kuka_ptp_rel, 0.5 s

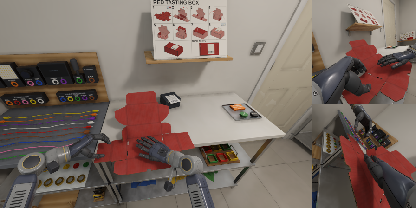R joints 91 -7 -95 106 35 -58 -62, 483 -36 805, 43 18 -88, 53 74 41, 29, tips 55 104 75, 27 143 96, 4 153 102, -17 144 98, -40 123 85. L joints 73 33 -63 92 95 -68 -35, 492 183 894, 11 -69 -72, -77 40 -50, 43, tips 15 -18 125, 21 -76 125, 4 -76 125, -12 -77 122, -27 -79 109. Torso joints 519. Base. Head -7 36. Camera 120 -9 1396, 81 -10 -58, -12 -99 0

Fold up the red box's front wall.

R: PTP_REL {A1 -15.04, A2 18.97, A3 5.42, A4 0.81, A5 16.59, A6 19.47, A7 -11.39}
R: GRIP(29.0)
L: GRIP(43.6)
